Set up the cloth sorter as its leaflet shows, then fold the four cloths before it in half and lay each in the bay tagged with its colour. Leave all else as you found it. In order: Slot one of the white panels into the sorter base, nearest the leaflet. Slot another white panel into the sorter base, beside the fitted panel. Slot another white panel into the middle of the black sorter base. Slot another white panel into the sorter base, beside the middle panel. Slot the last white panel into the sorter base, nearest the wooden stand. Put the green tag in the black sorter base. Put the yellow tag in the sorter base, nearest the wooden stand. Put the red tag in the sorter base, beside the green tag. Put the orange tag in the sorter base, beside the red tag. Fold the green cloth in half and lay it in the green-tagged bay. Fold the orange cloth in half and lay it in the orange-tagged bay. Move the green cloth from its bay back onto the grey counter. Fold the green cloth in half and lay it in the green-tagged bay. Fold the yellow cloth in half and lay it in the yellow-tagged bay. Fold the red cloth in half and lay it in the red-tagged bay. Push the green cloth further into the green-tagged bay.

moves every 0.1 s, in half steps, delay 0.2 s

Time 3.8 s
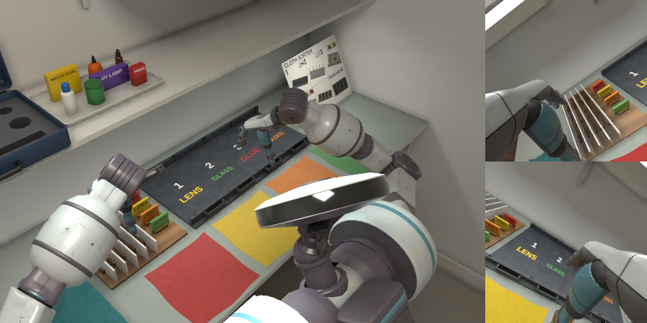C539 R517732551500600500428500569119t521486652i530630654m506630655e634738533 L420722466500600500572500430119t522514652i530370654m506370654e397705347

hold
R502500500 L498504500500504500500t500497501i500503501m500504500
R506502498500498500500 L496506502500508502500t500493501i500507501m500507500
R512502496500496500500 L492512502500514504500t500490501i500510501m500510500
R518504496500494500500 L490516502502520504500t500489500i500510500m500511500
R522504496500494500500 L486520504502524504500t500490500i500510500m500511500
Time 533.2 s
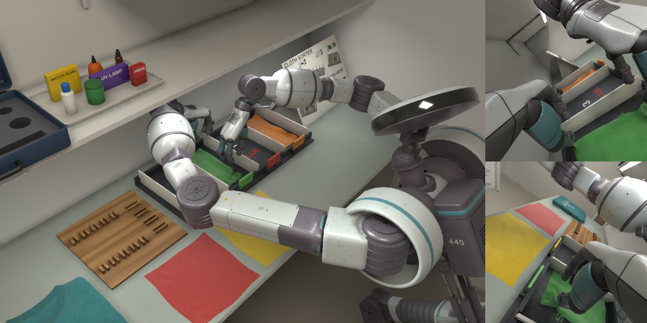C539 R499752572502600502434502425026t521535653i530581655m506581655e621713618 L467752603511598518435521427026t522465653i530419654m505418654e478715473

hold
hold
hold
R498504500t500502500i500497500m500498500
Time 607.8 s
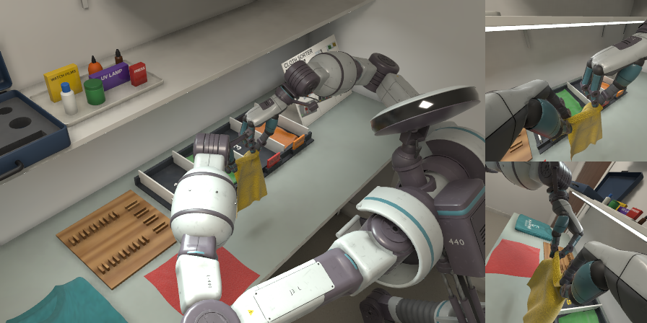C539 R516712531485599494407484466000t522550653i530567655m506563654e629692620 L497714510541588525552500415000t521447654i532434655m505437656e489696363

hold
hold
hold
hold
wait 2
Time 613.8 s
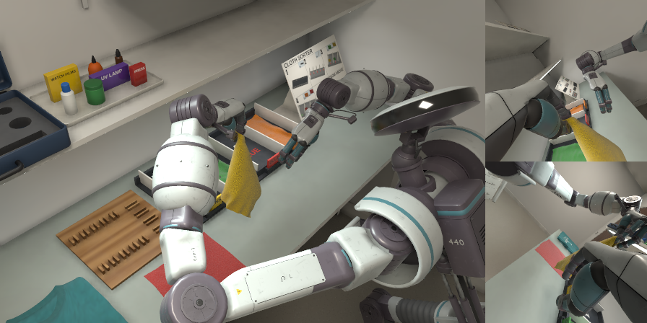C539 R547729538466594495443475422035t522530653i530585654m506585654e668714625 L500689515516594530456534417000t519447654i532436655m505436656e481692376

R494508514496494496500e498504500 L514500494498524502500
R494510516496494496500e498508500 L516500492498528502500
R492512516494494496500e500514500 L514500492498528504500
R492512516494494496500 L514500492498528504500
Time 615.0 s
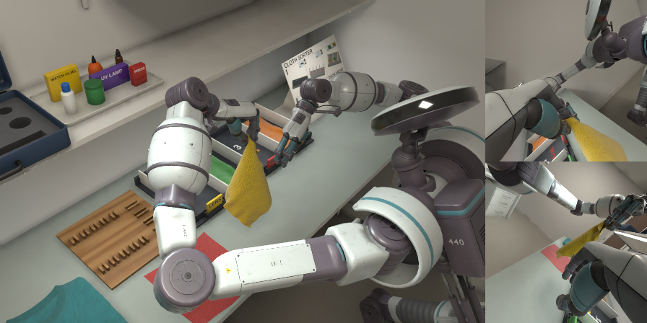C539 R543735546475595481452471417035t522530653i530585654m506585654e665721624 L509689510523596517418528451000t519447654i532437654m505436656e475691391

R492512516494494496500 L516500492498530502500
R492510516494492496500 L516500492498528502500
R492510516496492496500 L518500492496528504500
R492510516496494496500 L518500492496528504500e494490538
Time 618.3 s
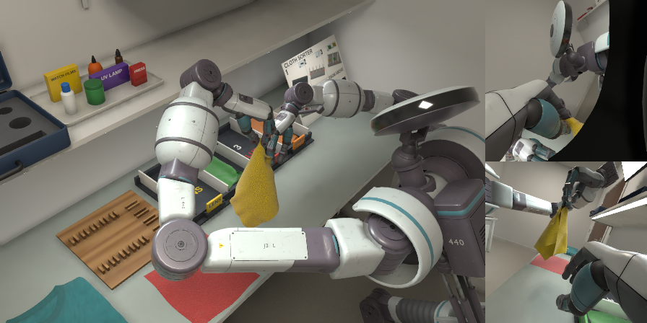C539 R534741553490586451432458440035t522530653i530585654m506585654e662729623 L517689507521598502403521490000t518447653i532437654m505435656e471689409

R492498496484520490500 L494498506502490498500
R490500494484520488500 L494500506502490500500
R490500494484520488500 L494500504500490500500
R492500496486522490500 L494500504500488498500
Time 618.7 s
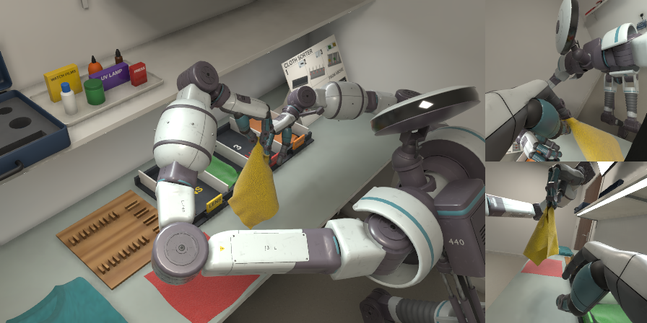C539 R533740551489581443420459457035t522530653i530585654m506585654e665729623 L516689508522598504404522482000t518447653i532437654m505435656e472689406

R494500496486522490500e518486502 L494500506500488498500
R494498496484520490500 L494500504500490500500
R492498496484520490500 L494500504502490500500
R492500496484520490500 L494500506502488500500
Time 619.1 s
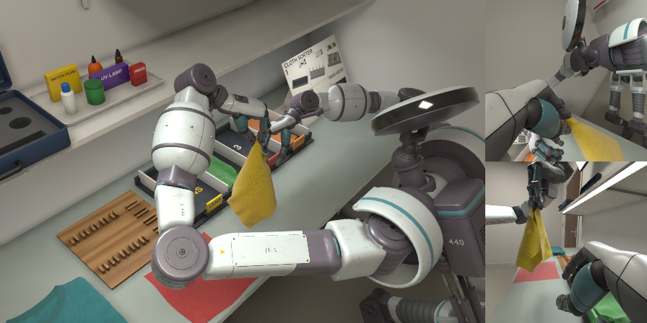C539 R531740550487576436411463474035t522530653i530585654m506585654e668727623 L514689509522597506406523475000t518447653i532437654m505435656e472690404

R492500494484522488500 L494500506500488498500
R492500494484522488500 L494500504500490498500e504494486
R492498494484520490500 L494500504500490500500
R494500494486520490500e508474502 L496500504502490500500
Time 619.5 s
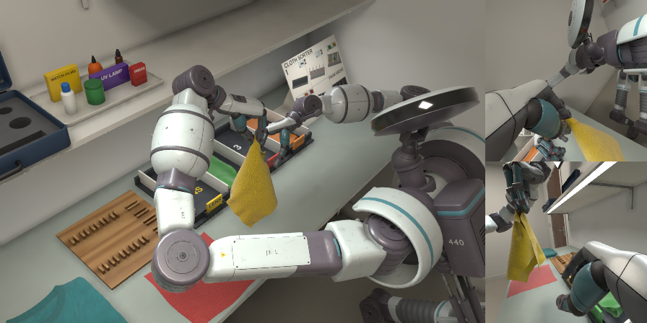C539 R529740549483569429405469492035t522530653i530585654m506585654e671725623 L513689510522597508408523467000t518447653i532437654m505435657e473690402

R494500496486522488500 L496500504502490500500
R492500494484522488500 L494500504500488498500
R492500494484520490500e504464504 L494500506500488498500
R492498496484520490500e502460504 L494502506500490500500
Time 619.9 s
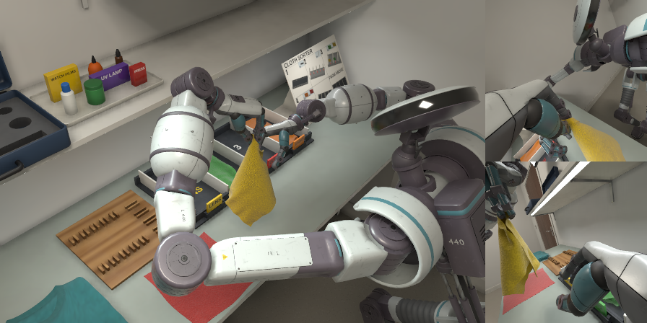C539 R527739547478562425403478510035t522530653i530585654m506585654e672719624 L512689511521597510411524461000t518447653i532437654m505435656e473689399

R494498494486520488500 L494500506500490500500
R494500494486520488500 L494500504500490500500
R492500494486520490500 L494500504502490498500
R492500494486520490500 L496500504502490498500
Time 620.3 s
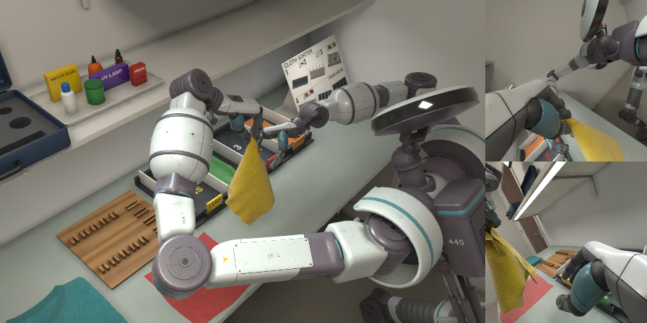C539 R525739546472556422404488526035t522530653i530585654m506585654e673712624 L510689512521597511415524454000t518447653i532437654m505435656e474689398

R494500496488516490500 L496500504500492500500
R496498498492512492500 L496500502500494500500
R498498500494510496500 L498500502500494500500
R498500498
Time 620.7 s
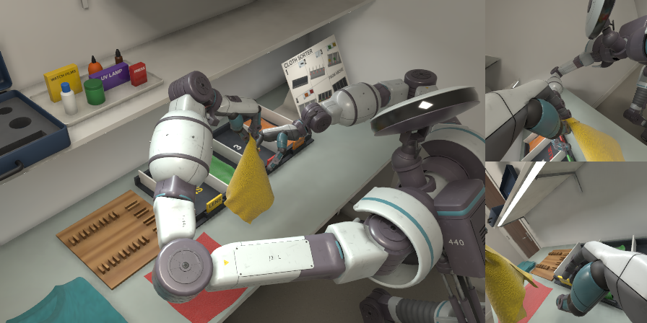C539 R524739545466551421408498538035t522530653i530585654m506585654e672709625 L509689513521597513418525449000t518447653i532437654m505435656e474690396

hold
R500500500
hold
hold
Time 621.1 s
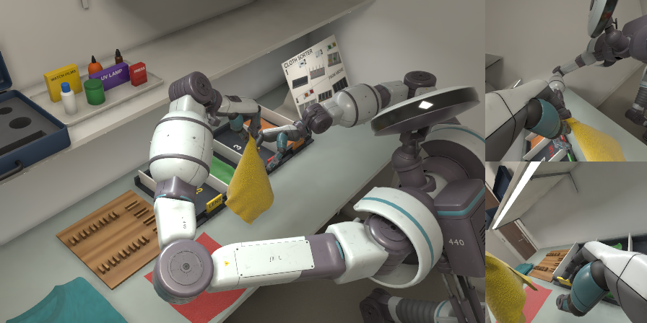C539 R523738544464550421409500542035t522530653i530585654m506585654e672711625 L509689513521597513419525447000t518447653i532437654m505435656e475690395

R498500496t500503500i500499500m500498500
R494500490i501500500m500499500
R490500486t500508498i500496499m500498499
R488500484t500502500i500499500m500499500
R486500478t500502500e476502502
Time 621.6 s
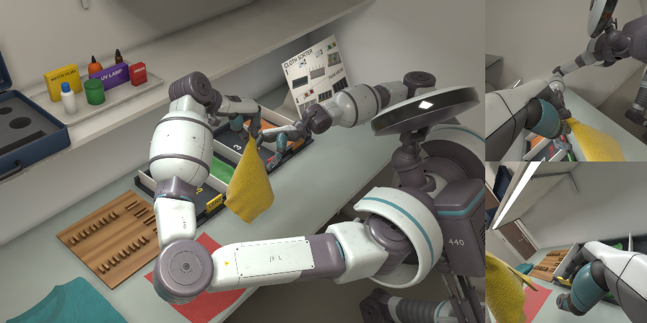C539 R523738544464550421409500541032t522532653i530585654m506584654e671711625 L509689513521597513419525447000t518447653i532437654m505435656e475690395

R484500474t500507499i500496500m500498500e472504502
R482498474t500499500i500500501m500499500e468510500
R480500474i500499500
R480498474
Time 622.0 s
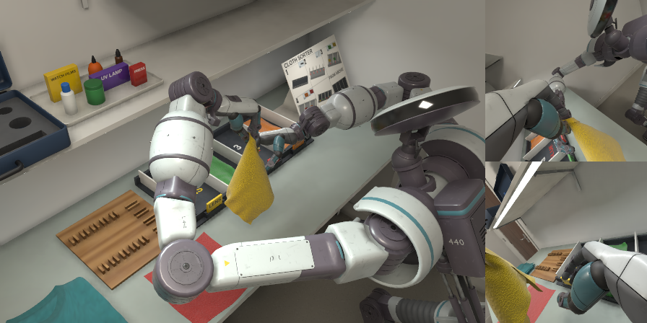C539 R520738539464550421409500541026t522536653i530583654m506583654e666712625 L509689513521597513419525447000t518447653i532437654m505435656e475690395

R482500474
R482498474
R482498474
R484500476
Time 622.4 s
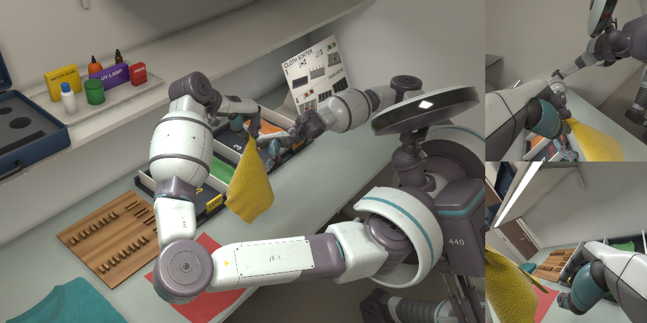C539 R516738533464550421409500541027t522534653i530582654m506582654e659716625 L509689513521597513419525447000t518447653i532437654m505435656e475689395

R486500480
R490500486
R494498490
hold
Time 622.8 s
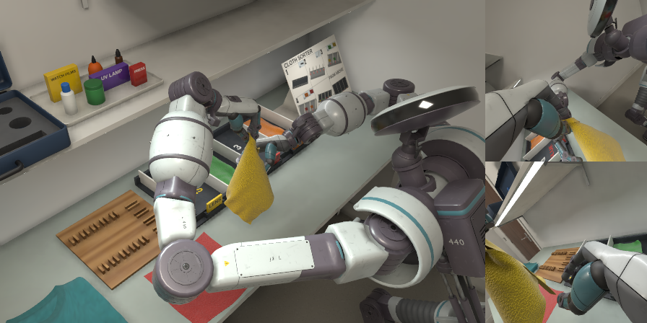C539 R513738528464550421409500541028t521534653i530582654m506582654e653719624 L509689513521597513419525447000t518447653i532437654m505435656e475689395

R500500498
hold
hold
R498502498
R496504494
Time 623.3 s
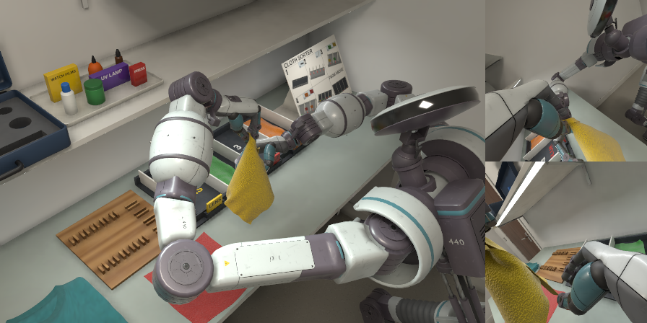C539 R512738527464550421409500541028t522534653i530582654m506582654e652720624 L509689513521597513419525447000t518447653i532437654m505435656e475689395

R494506492
R492506490e484500498
R490508486e482502498
R488508484e478510496
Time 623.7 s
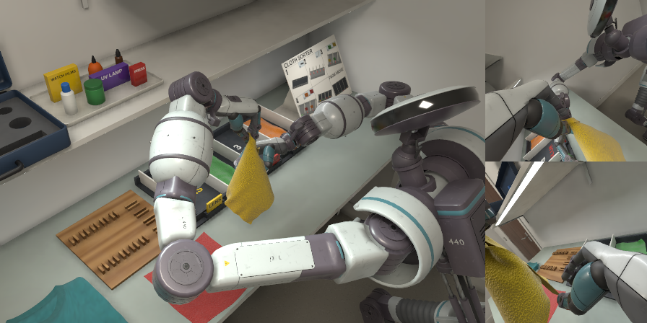C539 R511739526464550421409500541028t522534653i530582654m506582654e650721623 L509689513521597513419525447000t518447653i532437654m505435656e475689395

R488510484e480516496
R488510484e480518496
R488510484
R488508484
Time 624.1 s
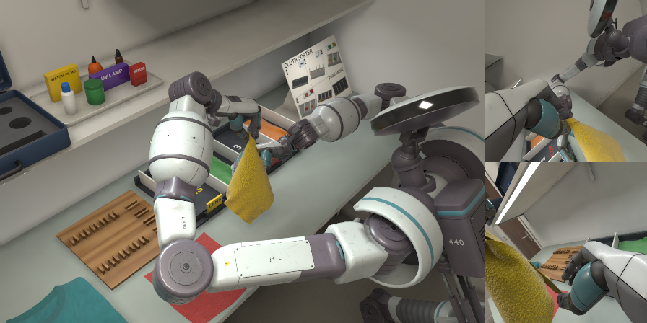C539 R509741522464550421409500541028t522534653i530582654m506582654e646722623 L509689513521597513419525447000t518447653i532437654m505435656e475690395

R488504482
R488504482
R488502480
R490498480
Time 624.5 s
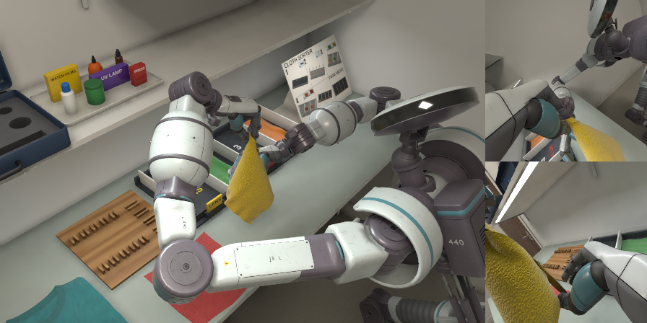C539 R507742519464550421409500541028t522534653i530582654m506582654e642726622 L509689513521597513419525447000t518447653i532437654m505435656e475690395

R492496484
R494498486
R494498488
R496498492
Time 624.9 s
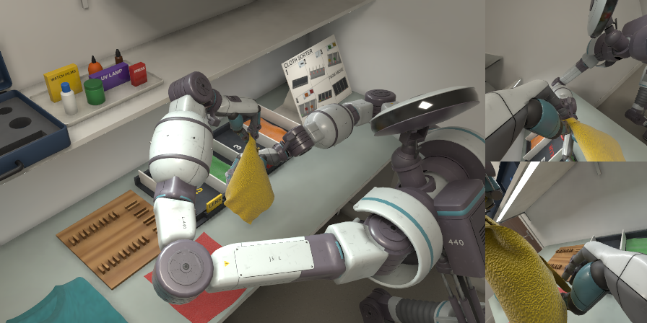C539 R505742515464550421409500541028t522534653i530582654m506582654e637728620 L509689513521597513419525447000t518447653i532437654m505435656e475690395

hold
R500500498
hold
R500500500
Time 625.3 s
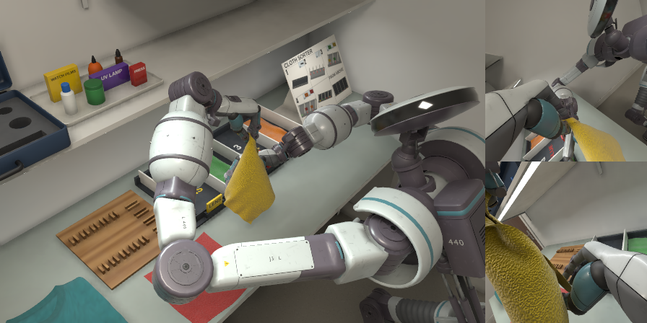C539 R504741513464550421409500541028t522534653i530582654m506582654e635729620 L509689513521597513419525447000t518447653i532437654m505435656e475690395

hold
hold
hold
hold
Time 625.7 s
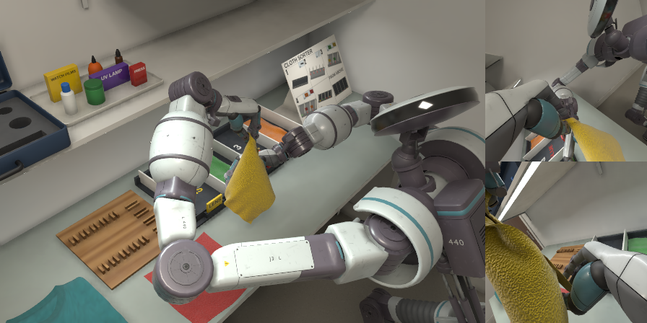C539 R504741513464550421409500541028t522534653i530582654m506582654e635729620 L509689513521597513419525447000t518447653i532437654m505435656e475690395

hold
Rt500502500i500497500m500497500
Rt500504500i500496500m500496500
Ri500496500m500495500
Rt500503500i500496500m500495500
Rt500503500i500496500m500495500
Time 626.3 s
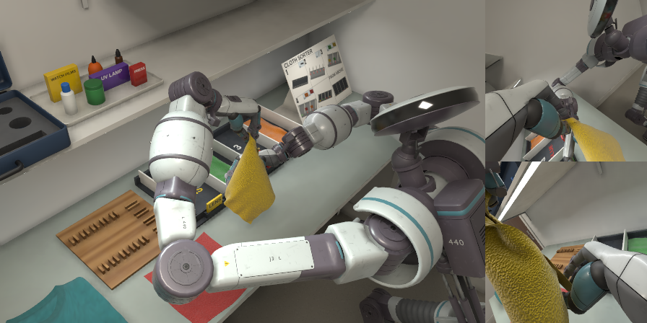C539 R504741513464550421409500541022t522536653i530579654m506579654e635729620 L509689513521597513419525447000t518447653i532437654m505435656e475690395

Rt500503500i500496500m500495500
Rt500503500i500495500m500495500
Rt500503500i500495500m500495500
Rt499503500i500495500m500495500
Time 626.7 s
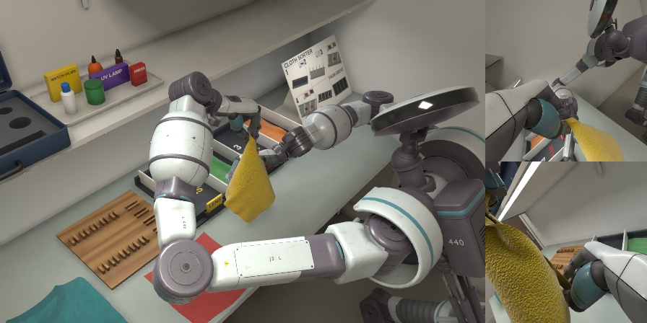C539 R504741513464550421409500541013t522540653i530574654m506573654e635729620 L509689513521597513419525447000t518447653i532437654m505435656e475690395

Rt499504500i500495500m500495500
Ri500495500m500495500
Rt500504500i500495500m500495500
Rt500504500i500495500m500495500
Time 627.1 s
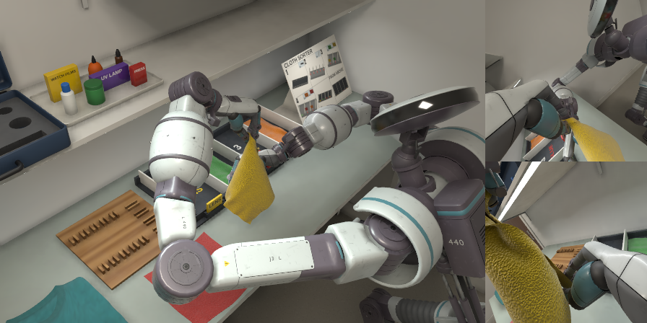C539 R504741513464550421409500541003t521544653i530568655m506567654e635729620 L509689513521597513419525447000t518447653i532437654m505435656e475690395

Rt500504500i500494499m500495500
Rt500504500
Rt500505500
Rt500506500
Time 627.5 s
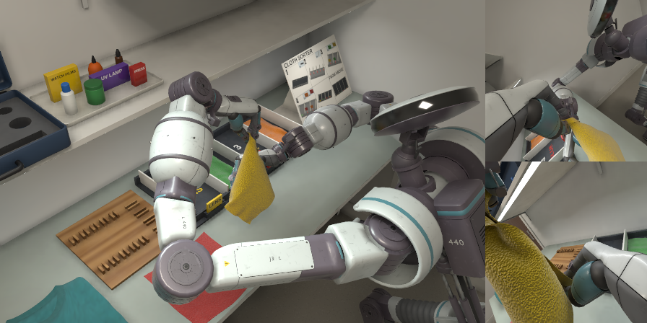C539 R504741513464550421409500541000t521546654i530564655m506561655e635729620 L509689513521597513419525447000t518447653i532437654m505435656e475690395

Rt501507498i500494498m500498499
Rt502517494i499487495m501495497
Rt504526489i498481492m501492495
Rt504528489i498480492
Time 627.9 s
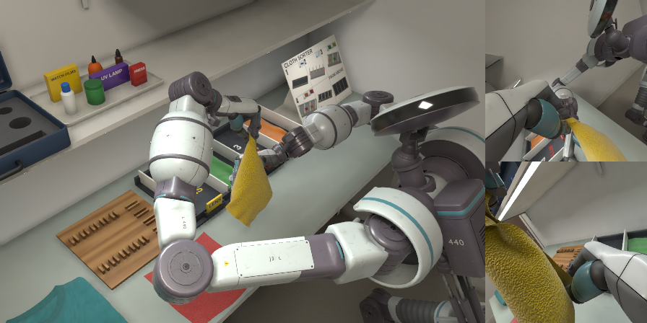C539 R504741513464550421409500541000t520548654i530564655m506560654e635729620 L509689513521597513419525447000t518447653i532437654m505435656e475690395

Rt505527489
hold
hold
Ri496485493
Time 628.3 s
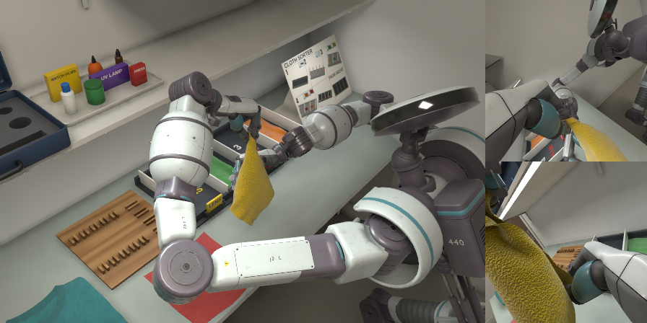C539 R504741513464550421409500541000t520550653i532560654m506558653e635729620 L509689513521597513419525447000t518447653i532437654m505435656e475690395

hold
L500498500
Ri501483493
R500502500500500498500
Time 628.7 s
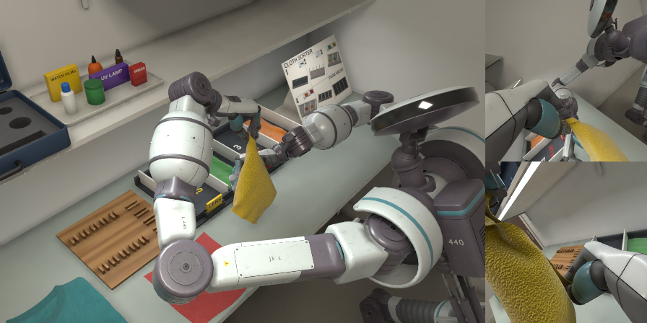C539 R504741514464549421409499542000t518549653i527561654m506558653e635729620 L509689513521597513419525447000t518447653i532437654m505435656e475690395

hold
hold
hold
hold
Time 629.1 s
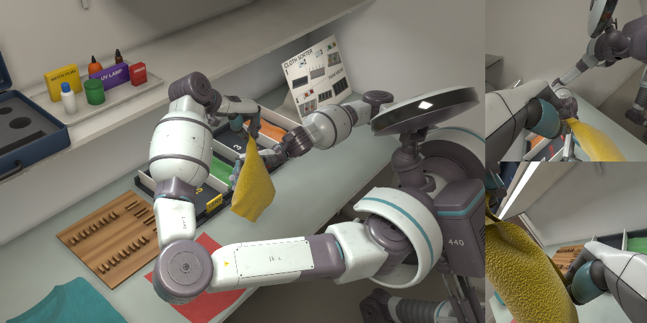C539 R504741513464550421409500542000t519549653i530559654m506558653e635729620 L509689513521597513419525447000t518447653i532437654m505435656e475690395

hold
hold
hold
hold
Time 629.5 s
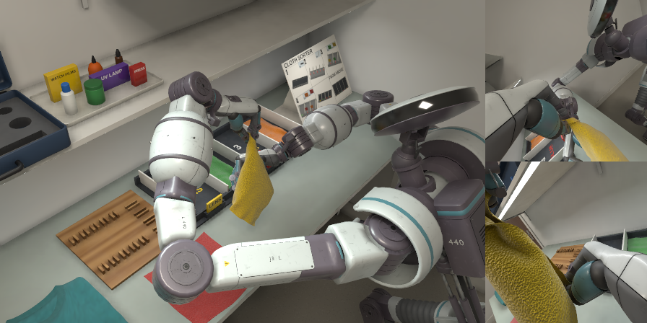C539 R504741514464550421409500541000t519549653i530559654m506558653e635729620 L509689513521597513419525447000t518447653i532437654m505435656e475690395

hold
hold
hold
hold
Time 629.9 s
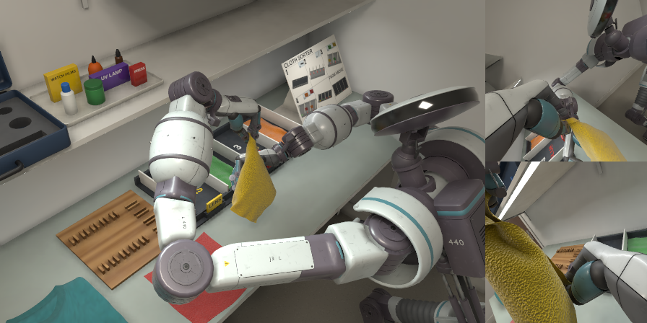C539 R504741514464550421409500541000t519549653i530559654m506558653e635729620 L509689513521597513419525447000t518447653i532437654m505435656e475690395

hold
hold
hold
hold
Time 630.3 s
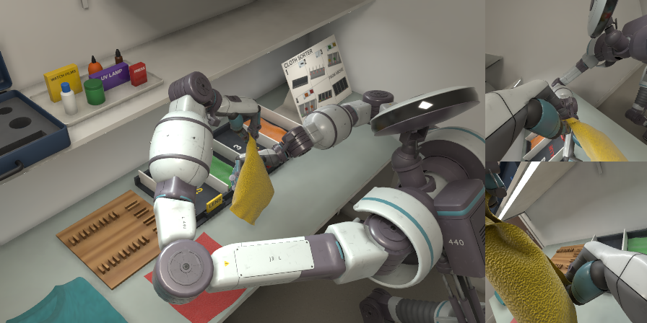C539 R504741513464550421409500541000t519549653i530559654m506558653e635729620 L509689513521597513419525447000t518447653i532437654m505435656e475690395

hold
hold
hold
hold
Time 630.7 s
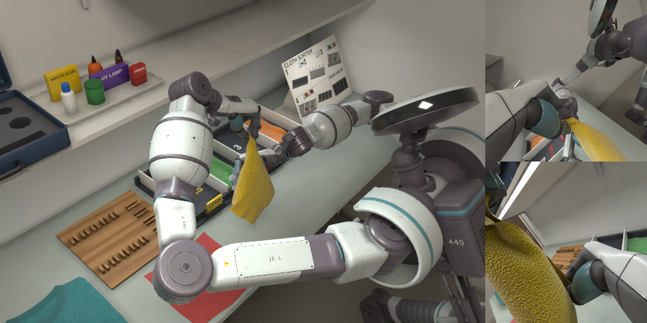C539 R504741513464550421409500541000t519549653i530559654m506558653e635729620 L509689513521597513419525447000t518447653i532437654m505435656e475690395

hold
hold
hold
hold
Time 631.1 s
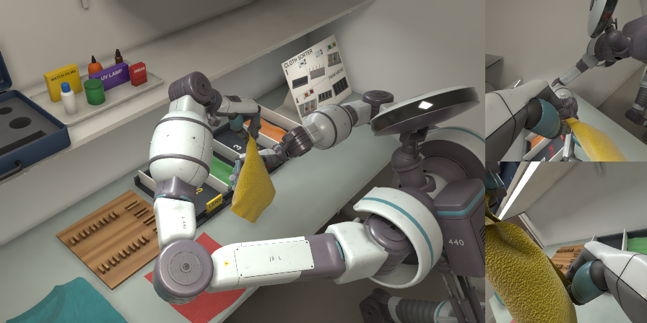C539 R504741513464550421409500541000t519549653i530559654m506558653e635729620 L509689513521597513419525447000t518447653i532437654m505435656e475690395

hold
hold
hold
R500496504502496500500 L506498500
R502490510506494498500e502456508 L512498498498500500500
